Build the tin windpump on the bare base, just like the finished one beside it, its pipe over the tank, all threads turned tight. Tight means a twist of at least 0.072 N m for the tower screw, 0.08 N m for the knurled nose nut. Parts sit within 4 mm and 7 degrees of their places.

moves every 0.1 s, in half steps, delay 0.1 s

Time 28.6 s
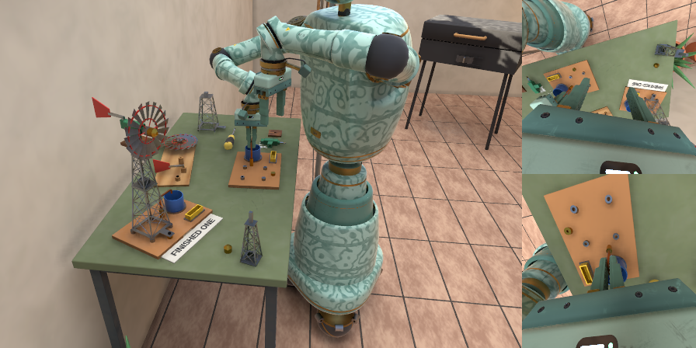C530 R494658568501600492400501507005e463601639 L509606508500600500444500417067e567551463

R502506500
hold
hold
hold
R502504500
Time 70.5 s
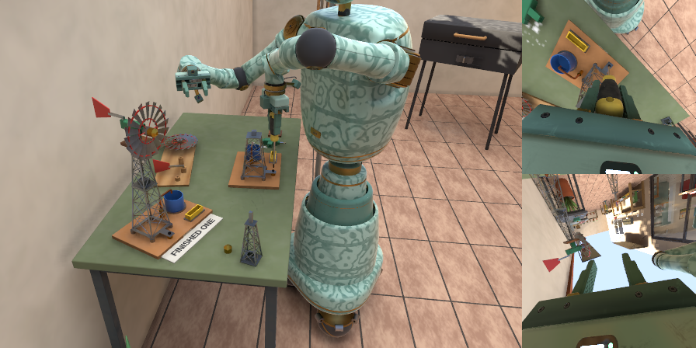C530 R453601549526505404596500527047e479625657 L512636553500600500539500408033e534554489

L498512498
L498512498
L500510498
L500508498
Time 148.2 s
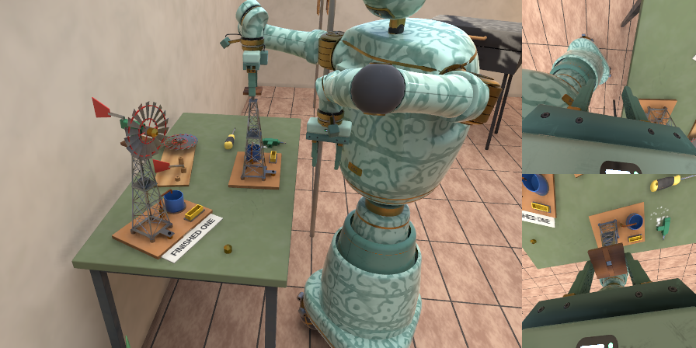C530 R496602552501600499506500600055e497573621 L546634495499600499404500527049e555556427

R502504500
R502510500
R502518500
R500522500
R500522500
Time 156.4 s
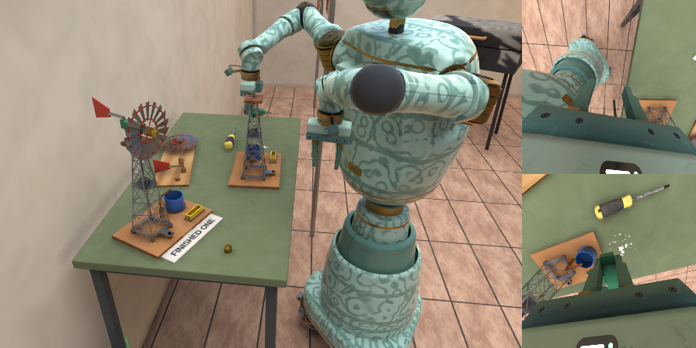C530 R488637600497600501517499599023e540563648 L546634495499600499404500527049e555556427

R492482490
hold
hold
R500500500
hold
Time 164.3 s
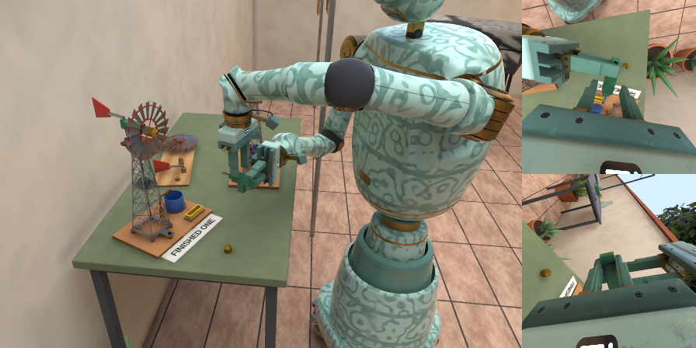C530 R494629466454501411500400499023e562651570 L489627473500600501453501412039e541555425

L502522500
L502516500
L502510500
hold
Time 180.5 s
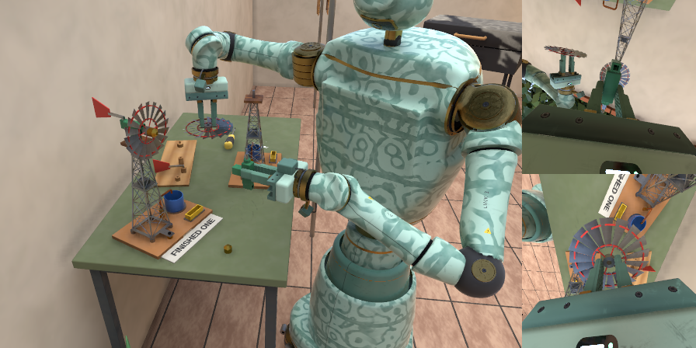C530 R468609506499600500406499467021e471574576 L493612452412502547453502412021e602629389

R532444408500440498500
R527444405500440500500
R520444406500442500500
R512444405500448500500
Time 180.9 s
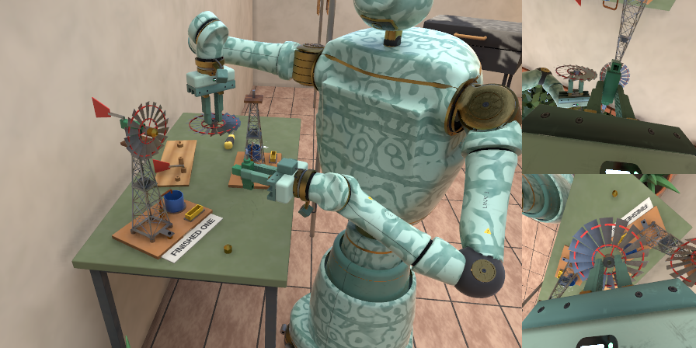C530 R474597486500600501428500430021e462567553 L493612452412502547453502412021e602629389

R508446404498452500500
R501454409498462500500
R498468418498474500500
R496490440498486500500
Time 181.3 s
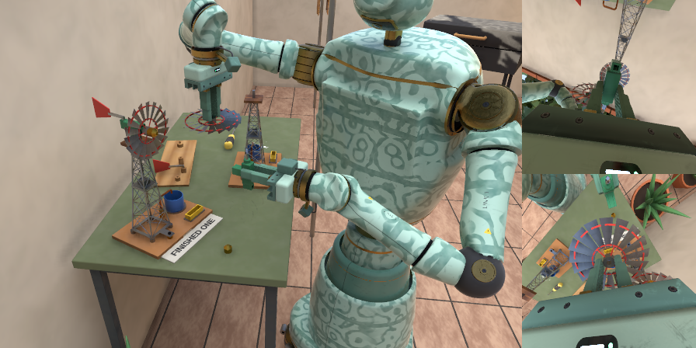C530 R475588467500600501450501413021e460558534 L493612452412502547453502412021e602629389

R496512463498492502500
R499520484
R501518496
R500510500
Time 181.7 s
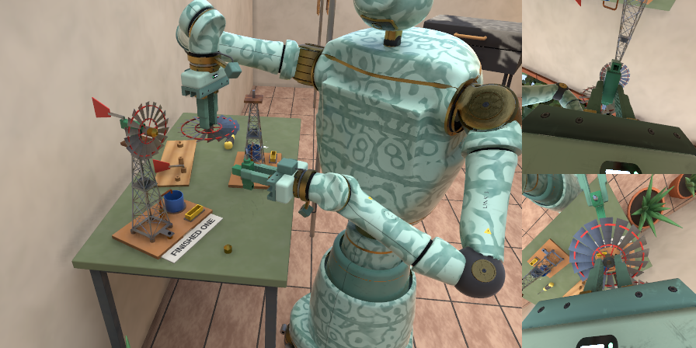C530 R474591462500600500454500411021e460560529 L493612452412502547453502412021e602629389

hold
R500502502
hold
hold
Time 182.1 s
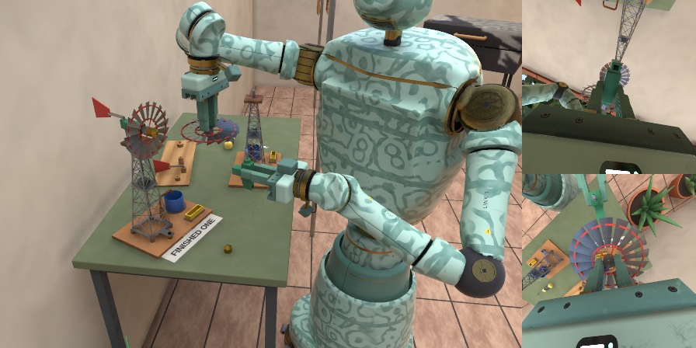C530 R474592462500600500454500411021e460560530 L493612452412502547453502412021e602629389

hold
R509498495
R518500491
R533502483
R546502478
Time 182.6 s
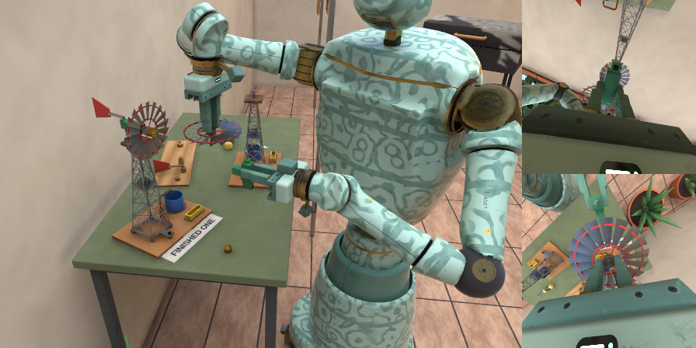C530 R478592460500600500453500411021e460560527 L493612452412502547453502412021e602629389

R553502473500500498500
R556502471
R556504471e506512452
R553504473e508512451
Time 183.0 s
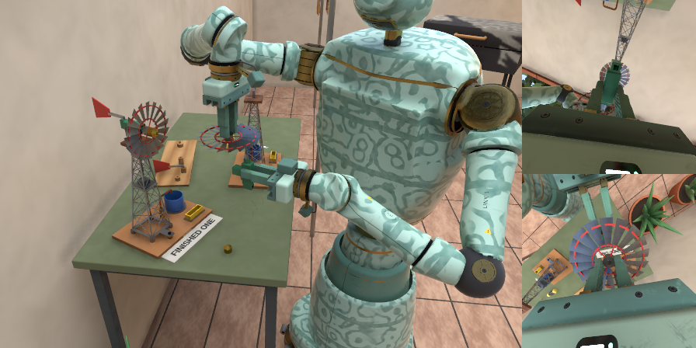C530 R489593454500600500453501412021e461562517 L493612452412502547453502412021e602629389

R546506478e507514461
R535508484
R520508491
R509506497
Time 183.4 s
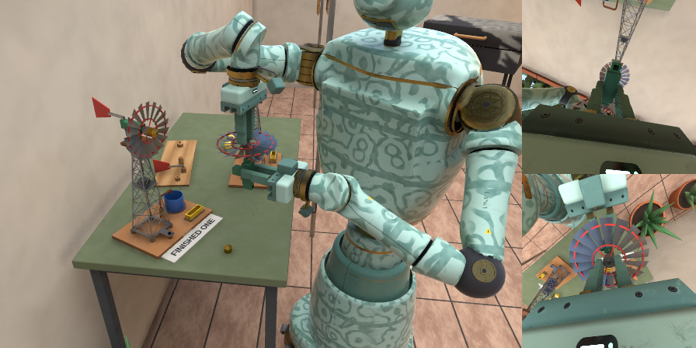C530 R496594451500600500453500412021e463564511 L493612452412502547453502412021e602629389

hold
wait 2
R500502502
R500504502
R500504502
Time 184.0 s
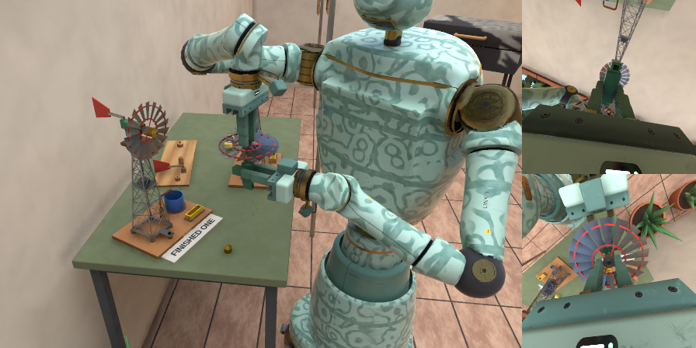C530 R496595451501600500453501411021e463564511 L493612452412502547453502412021e602629389

R502504500
R502506500
R502506500
R502506500
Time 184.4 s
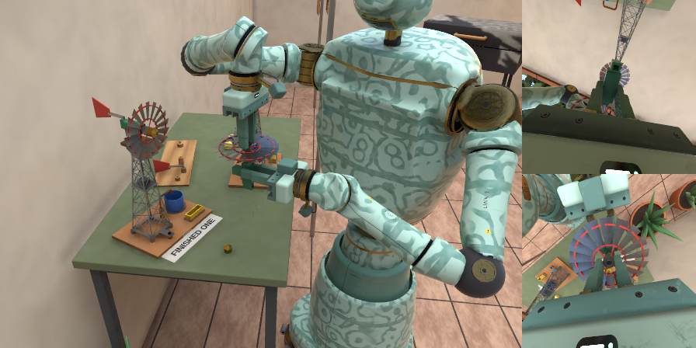C530 R496597451501600500453500412021e462565511 L493612452412502547453502412021e602629389

R502506500
hold
R500500502
hold
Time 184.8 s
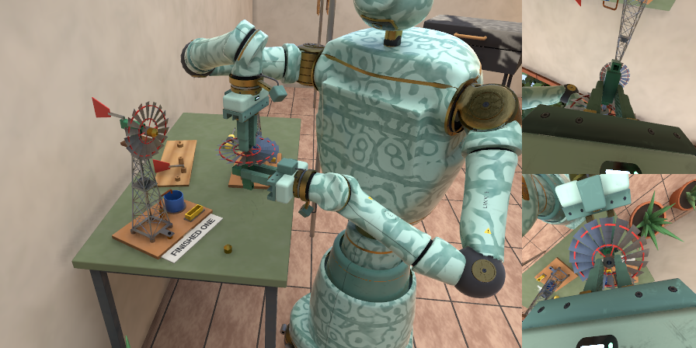C530 R497598451501600500453500412021e462566511 L493612452412502547453502412021e602629389

hold
R502500500
R502504500
R502508500
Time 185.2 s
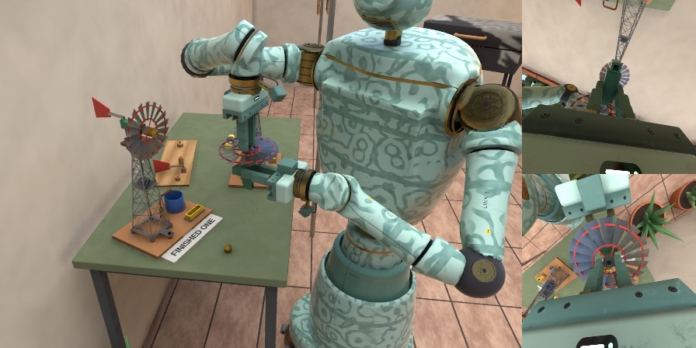C530 R496598451501600500453500411021e462566511 L493612452412502547453502412021e602629389

R502510500
hold
R502504502
hold
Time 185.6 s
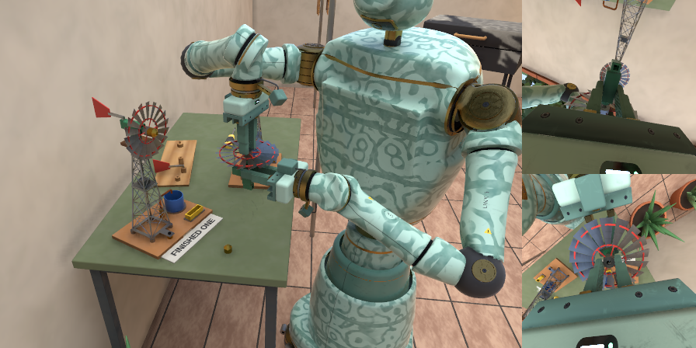C530 R497600451501600500453500411021e462567511 L493612452412502547453502412021e602629389

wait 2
R500502500
R502506500
R502510500
R502512500
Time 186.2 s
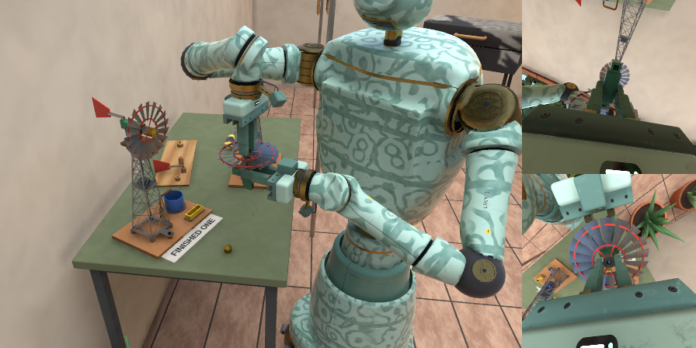C530 R497601451501600500453500412021e462568511 L493612452412502547453502412021e602629389

R502510500
hold
R502502502
hold
hold
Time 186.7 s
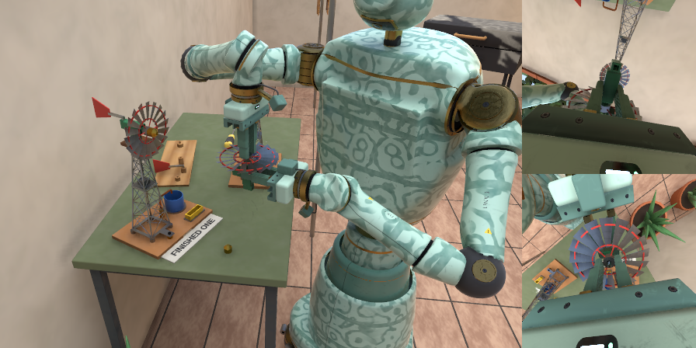C530 R497602451501600500453500412021e462569511 L493612452412503547453502412021e602629389

R502504500502498500512
hold
R502502500500500500500
hold
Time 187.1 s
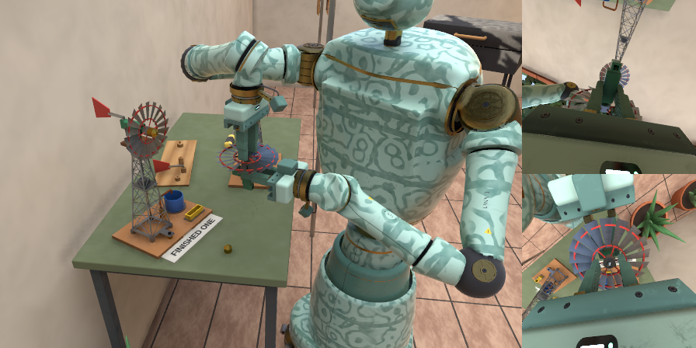C530 R497603451500600501454501411033e462569511 L493612452412502547453502412021e602629389

R500496502
R500486502
R500470500
R502452500
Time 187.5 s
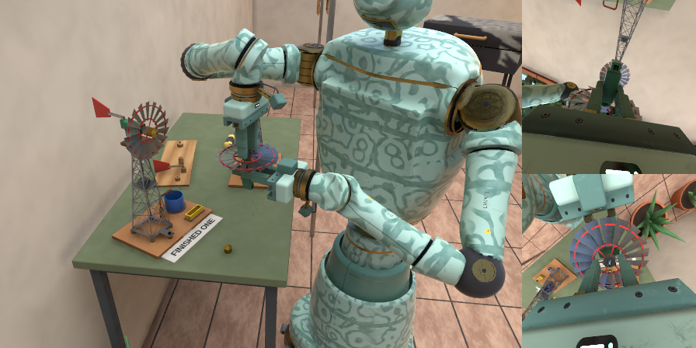C530 R496600451501600501454501411033e462567511 L493612452412502547453502412021e602629389

R502450500
R502462500
R500484502502500502500 L502506500
R497506508503500509500 L500518500
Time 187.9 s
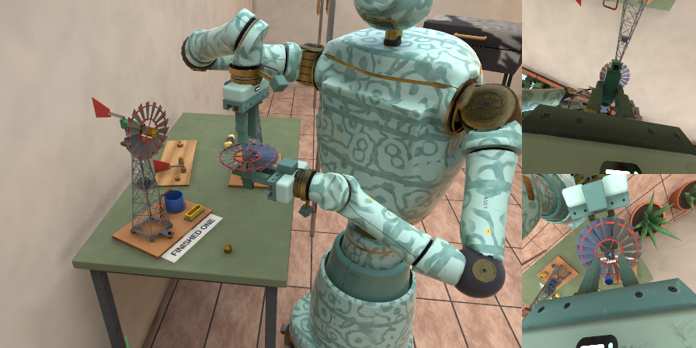C530 R497592451500600501454501411033e463561511 L493612452412502547453502412021e602629389

R495532517505502517500 L498538498
R491558527507504528500 L499560494
R489578531510506536500 L506580487
R489590531511508542500e505496485 L516590476
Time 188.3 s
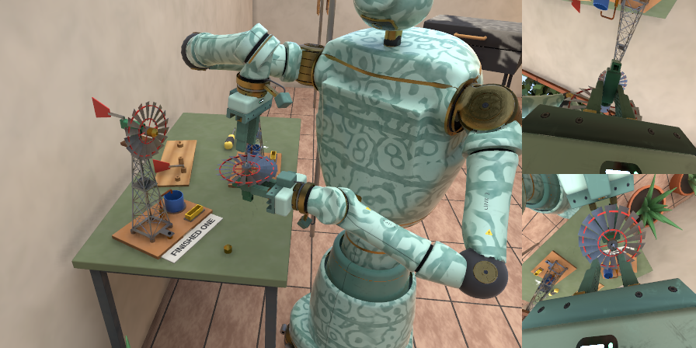C530 R495604456482598506452497413033e463562511 L493624450412502547453502412021e606632391

R488596524509510540503e511496471 L528590464
R487596518506510536500e512498468 L536584454
R488598510504508525500e510510467 L542574442
R487598504500508512500e504534476 L546566435
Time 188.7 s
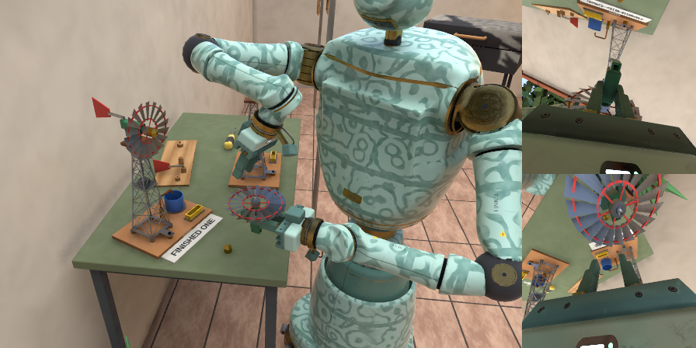C530 R492624459458590513447488416036e465562504 L500642441412502547453502412021e615629387

R484598499496508497500e492558501 L547558427
R482598497491506484500e483576528 L544552420
R479600494488504474500e479586553 L537548417
R476600496486502465500e482590572 L531548416500498500500
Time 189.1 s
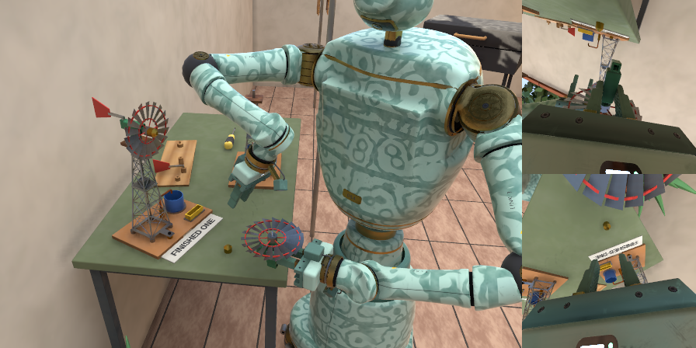C530 R488645458467594511442489419036e463577508 L509654425412502547453502412021e622622381

R474594500484500461500e488588581 L524548417
R473584503485500459500e492572582 L517546424
R477566504488500465500e499554565 L511536439
R483544503492498476500 L505524458
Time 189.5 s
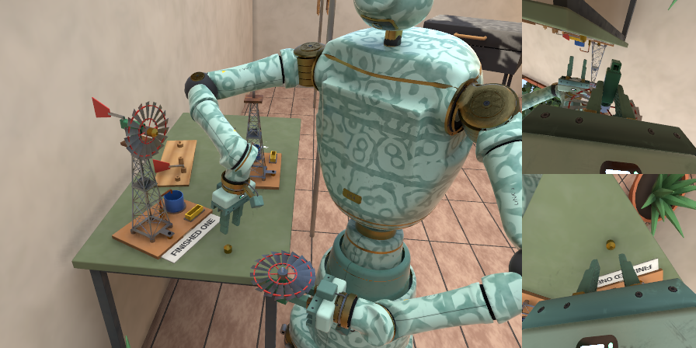C530 R483663458494600503440498420036e461592523 L513664409412503547453502412021e621620379

R489522502494498487500 L502512478
R496508501
R500502500498500498500
R500498500 L500500500
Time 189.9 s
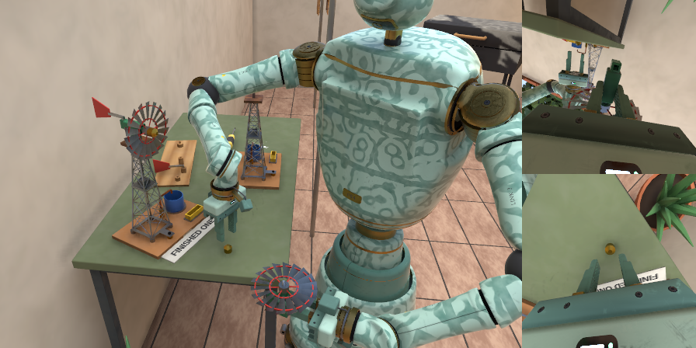C530 R482667458500600500441500420036e461594526 L513665406411503546454502411021e620620379

hold
hold
hold
R500504498
R503510496
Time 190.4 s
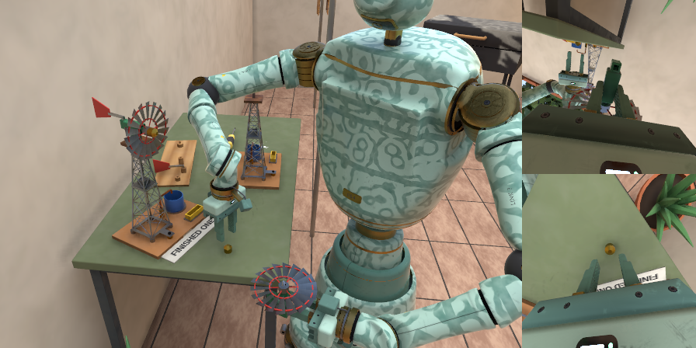C530 R481667458500600500441500420036e461594526 L513666406411503546454502411021e620620379

R503518494
R503524494
R503530496
R503532496
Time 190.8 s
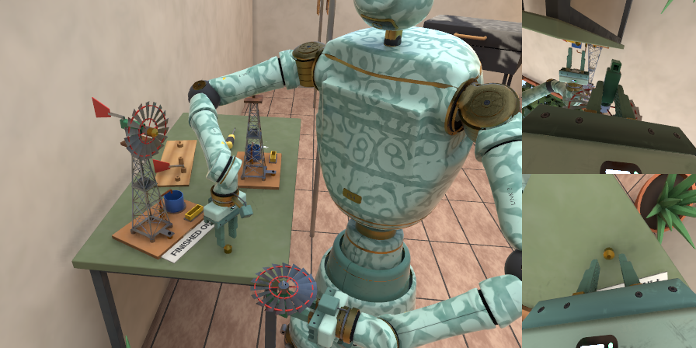C530 R482672457500600500440500420036e462597524 L513666406411503546454502411021e620620379

R502528498
R502524500
R502516502
R502510502
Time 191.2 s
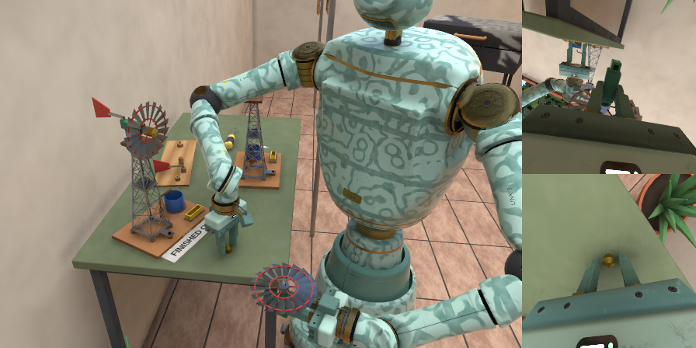C530 R482677456500600500440500420036e463600523 L513666406411503546454502411021e620620379

R500504500
hold
hold
R500498500498500500464
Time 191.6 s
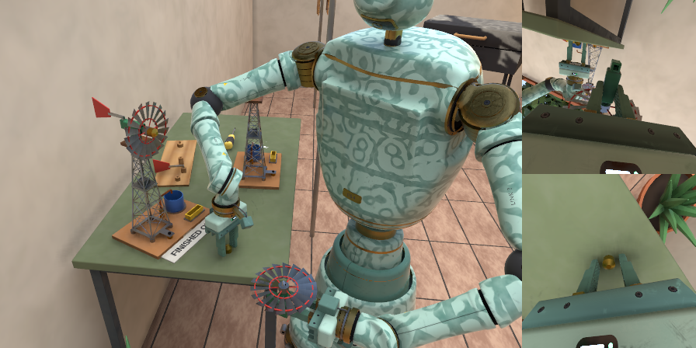C530 R482678456500600500440500420036e463600523 L513666406411503546454502411021e620620379

hold
hold
hold
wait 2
R502492502 L504486499500504502500
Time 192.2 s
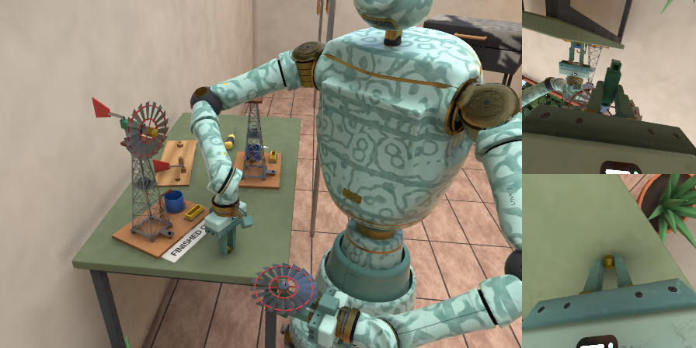C530 R482678456500600499440500420021e463600524 L513666406411503546454502411021e620620379

R502482500 L507470495500510502500
R500466500 L514446492500516500500
R500450500 L516426489502524500500
R500432500 L521410483502530500500
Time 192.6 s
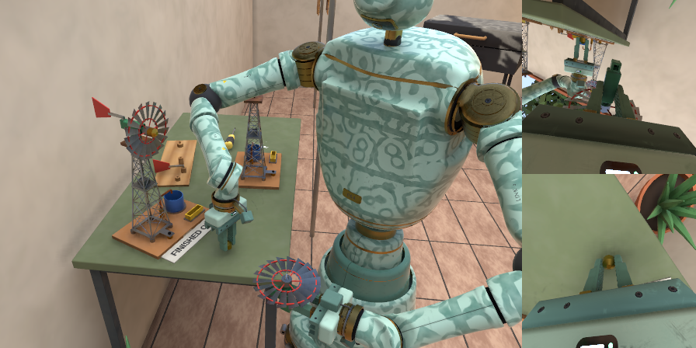C530 R482671456500600499440499420021e462597524 L516656404417502556444502417021e621612374

R502420500 L523402484500532502500
R502408498 L525396484500534502500
R502402500 L525396482502534500500
R500406500 L525404482502532500500
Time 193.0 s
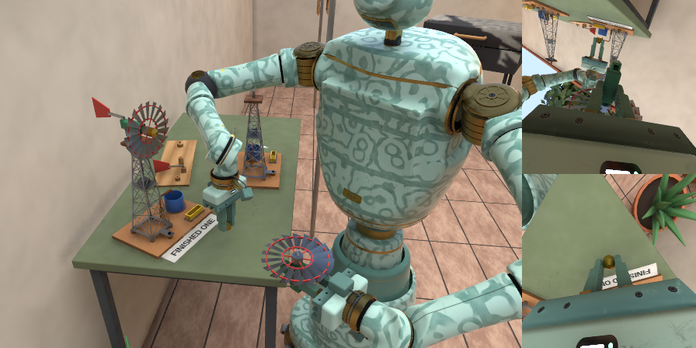C530 R482653456500600499441499419021e460587525 L521635400432502573427502432021e621597369

R500416498 L523414486500528502500
R500438498 L516436489500520502500
R500462500 L510458492502514500500
R500482502 L505478497502508500500
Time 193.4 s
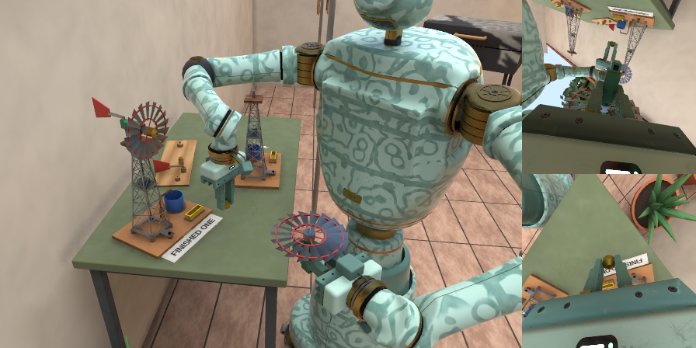C530 R482640456500600500441500419021e459580525 L525622398444502583417501444021e620590367

hold
R502498500
hold
hold
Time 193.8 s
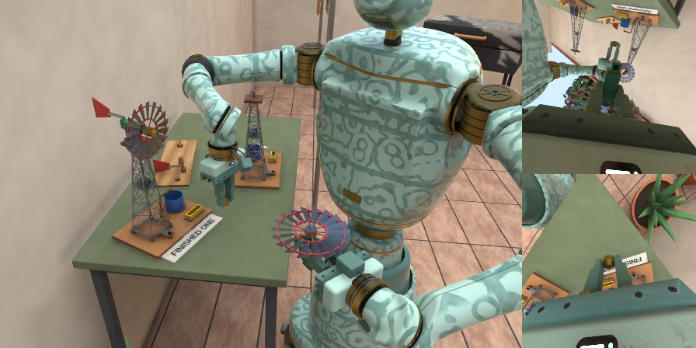C530 R482639456500600500441500419021e459579525 L525621397445502584416501445021e620590367

B498496498
B495488493
B491480488
B487472484
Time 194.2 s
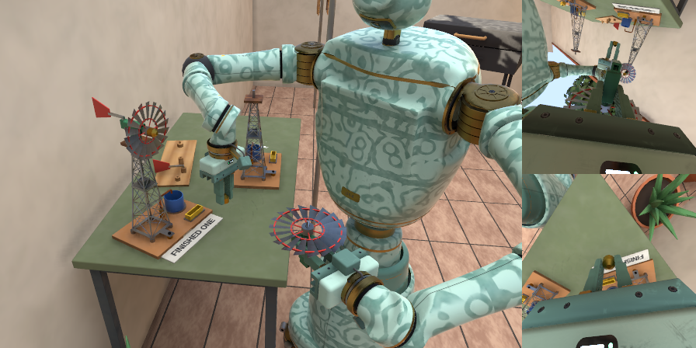C530 R480639463500600500439500420021e458579532 L521621403447502585415501447021e616590371

B483465480
B480459476
B478455474
B477452472
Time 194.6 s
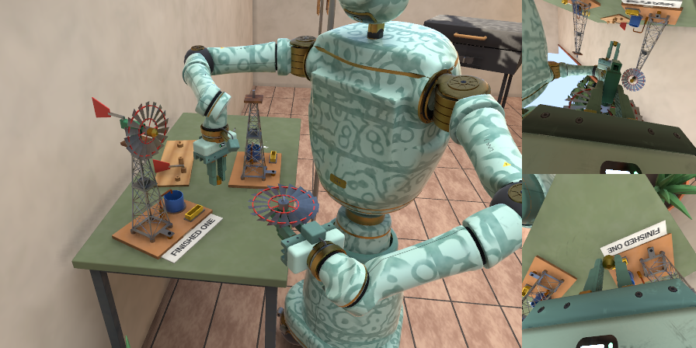C530 R473639488500600500434500425021e455579559 L510621426452502588412501452021e602590387

L502498502 B476451471
B476452471
B478453473
B479456475
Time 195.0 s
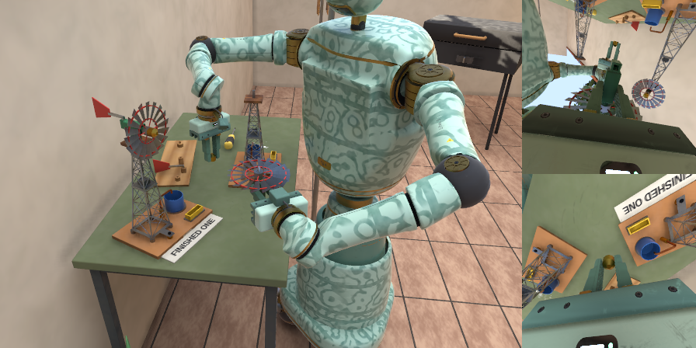C530 R466639520500600500428500430021e455579592 L498621455460502592408501460021e587590408

B481462478
B485468481
B489475485
B492483490
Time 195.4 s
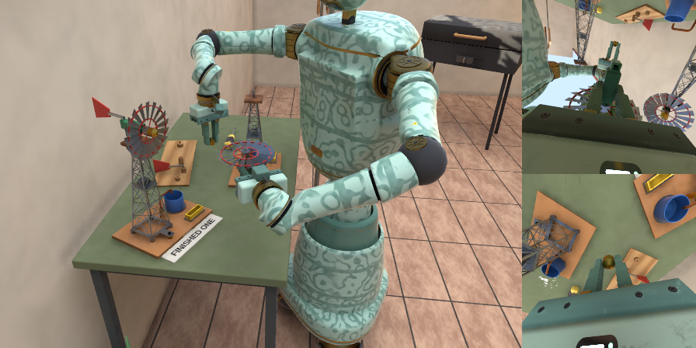C530 R463639542500600499424500435021e456579614 L491621475465502594406501465021e577590423

hold
hold
hold
hold
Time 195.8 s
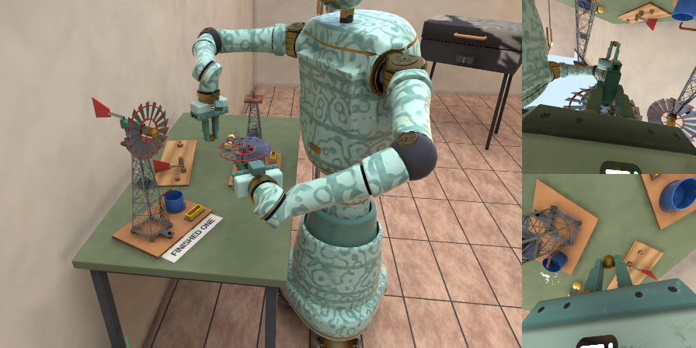C530 R463639544500600500424500435021e456579617 L491621477466502594406501466021e576590425

hold
hold
hold
hold
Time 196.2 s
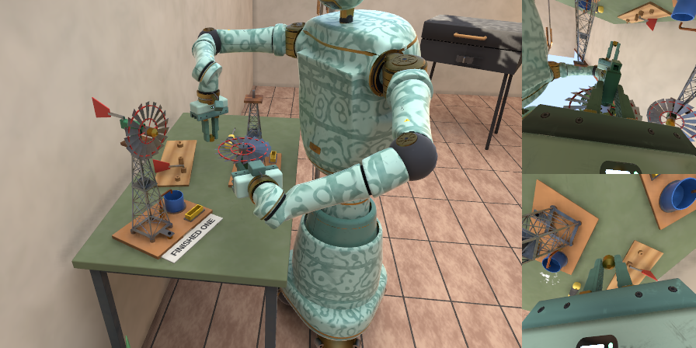C530 R463639544500600500424500435021e456579617 L491621477466502594406501466021e576590425

hold
R505492493500490500500
R514484480500480500500 L500500502
R523472461500462500500 L495504505500496500500
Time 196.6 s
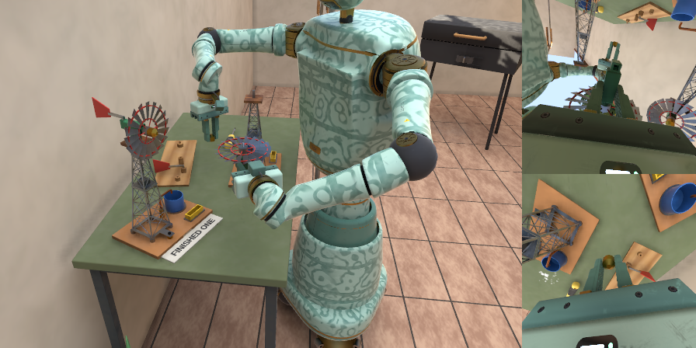C530 R464637542500600500429500430021e456578615 L490621477466502594406501466021e576590425

R530460444500444500500 L488510510500490500500
R538450433500432500500 L484522522500482500500
R543446428500426500500 L484536536500476500500
R543446424500424500500 L492546549500470500500
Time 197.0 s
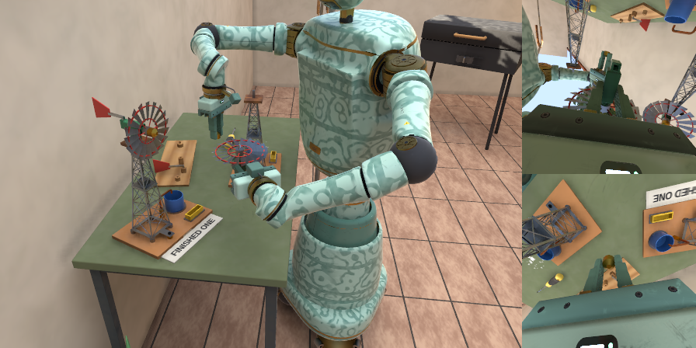C530 R471628529500600500468500405021e456570601 L487626482456502590410501456021e577593426

R543446424500422500500 L505548556498466502500
R543446424498422500500 L520538558498464502500
R543446424498424500500 L531522554500464502500
R543448424500424500500 L533500544500468500500
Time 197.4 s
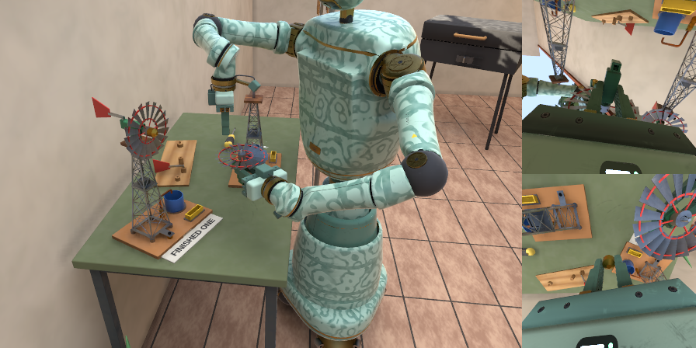C530 R480617513500600500524500403021e460560584 L490633493435501576424500435021e587602427

R543448424500426500500 L531484534498474500500
R541454428500436500500e541470430 L523478520498484500500
R538464433498450500500e538486435 L514482511500490500500
R529488450498470500500e529498450 L507488505
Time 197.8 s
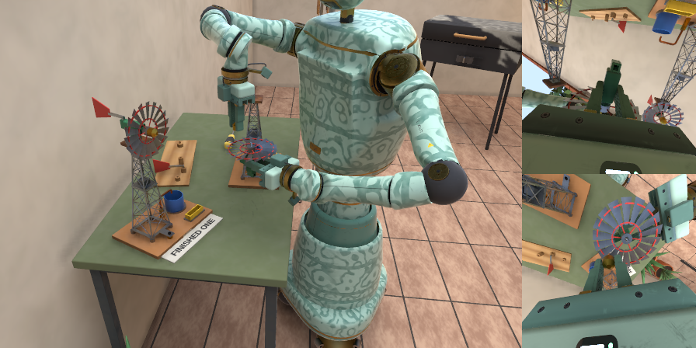C530 R489608498500600500565500424021e469554568 L494630498425502566434500425021e597606429

R518510469500486500500
R509518485
R503518496
R502512500
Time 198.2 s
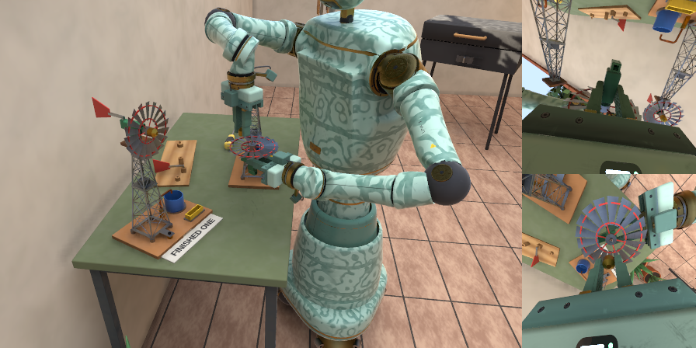C530 R492611494500600500569500428021e471555564 L495630498424502565435500424021e598606429

hold
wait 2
R500500502 L500498500
hold
hold
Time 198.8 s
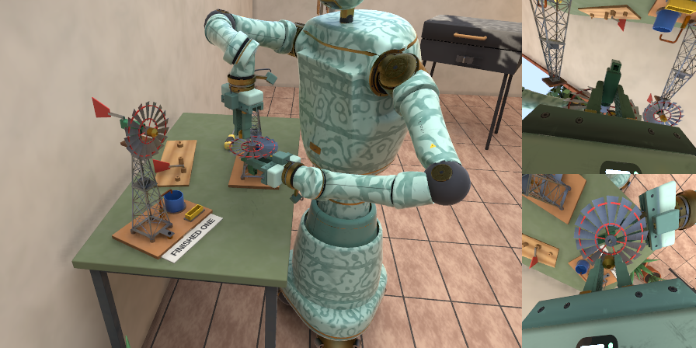C530 R492612494500600500569500428021e471556564 L495630498424502565435500424021e598606429

hold
hold
hold
R500498502500498500500
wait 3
R508498503
